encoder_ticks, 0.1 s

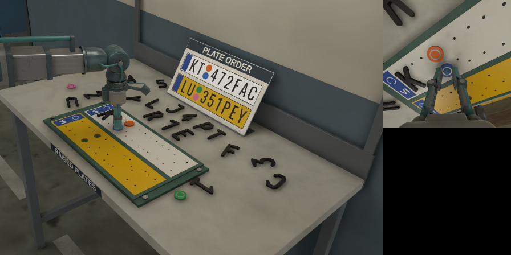R joints 17 87 79 72 0 -87 13, 634 -179 27, 0 0 -100, -49 -87 0, 22. Torso joints 663. Camera -6 -1157 710, 61 60 -51, 73 -68 7
2242,3041,79,72,2049,1056,2190,22,663

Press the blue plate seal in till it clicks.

2242,3029,79,73,2049,1068,2190,22,663
